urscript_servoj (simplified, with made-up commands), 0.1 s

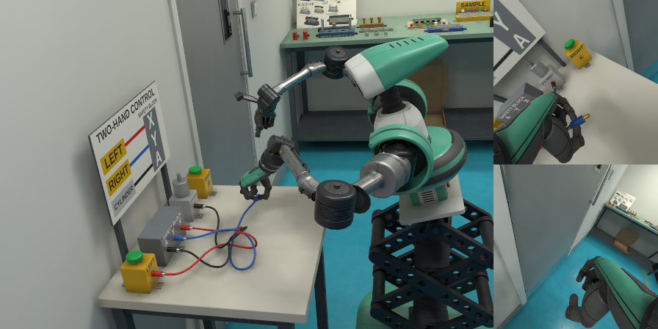R joints 135 38 -112 101 -102 102 -40, 586 -209 98, 25 5 -97, 18 -98 0, 14, tips 17 27 107, 17 68 108, 7 43 74, -10 40 66, -21 39 60. L joints 113 67 -90 128 66 -76 61, 504 184 44, -3 1 -100, -100 7 3, 1, tips 19 -35 106, 18 -58 108, 6 -45 63, -10 -42 56, -22 -41 51. Torso joints 142. Base. Camera 84 1609 892, 26 -86 -43, -96 -24 -12
right: servoj([2.3594, 0.6632, -1.9551, 1.7672, -1.7883, 1.7799, -0.6914])
right: rq_move(219)
right: set_thumb([0.017, 0.027, 0.107])
right: set_index([0.017, 0.068, 0.108])
right: set_middle([0.007, 0.043, 0.074])
right: set_ring([-0.010, 0.040, 0.066])
right: set_little([-0.021, 0.039, 0.060])
left: servoj([1.9754, 1.1662, -1.5669, 2.2427, 1.1565, -1.3254, 1.0584])
left: rq_move(252)
left: set_thumb([0.019, -0.035, 0.106])
left: set_index([0.018, -0.058, 0.108])
left: set_middle([0.006, -0.045, 0.063])
left: set_ring([-0.010, -0.042, 0.056])
left: set_little([-0.022, -0.041, 0.051])
set_torso([0.142])
set_base([0.000, 0.000, 0.0000])

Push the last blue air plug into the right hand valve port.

right: servoj([2.3540, 0.6630, -1.9578, 1.7668, -1.7904, 1.7757, -0.6900])
right: rq_move(218)
right: set_index([0.017, 0.067, 0.108])
right: set_middle([0.007, 0.043, 0.075])
right: set_ring([-0.010, 0.040, 0.065])
right: set_little([-0.022, 0.039, 0.059])
left: servoj([2.0113, 1.0061, -1.5928, 2.1994, 1.1475, -1.4516, 1.3164])
left: rq_move(255)
left: set_thumb([0.022, -0.061, 0.088])
left: set_index([0.024, -0.032, 0.088])
left: set_middle([0.006, -0.044, 0.063])
left: set_little([-0.021, -0.040, 0.051])
set_torso([0.143])
set_base([0.000, 0.000, -0.0002])
